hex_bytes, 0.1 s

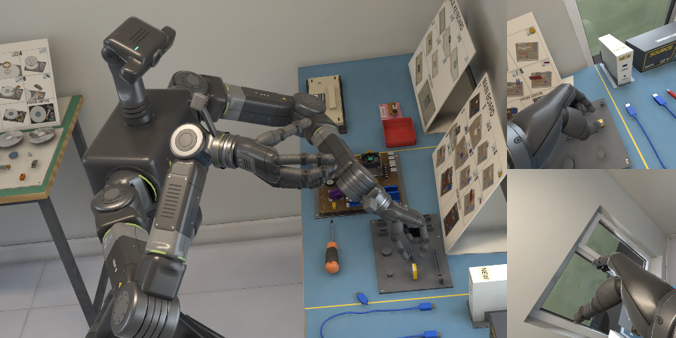R -20 784 1125, 97 -1 26, 26 5 -96, 96, tips 15 -12 123, 21 106 124, 4 106 125, -13 107 122, -28 104 102. L 167 1352 1426, 4 94 -35, -100 3 -3, 10, tips 15 -29 124, 15 -64 126, 7 -43 75, -10 -40 66, -21 -39 60. Base. Camera 1435, -10 59 80, 99 16 0

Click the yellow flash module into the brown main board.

8008008008008008000008008008008008008008008008008008008008008008007D88028797E9817815E54800800800800800800800800800800800800800800800800800800
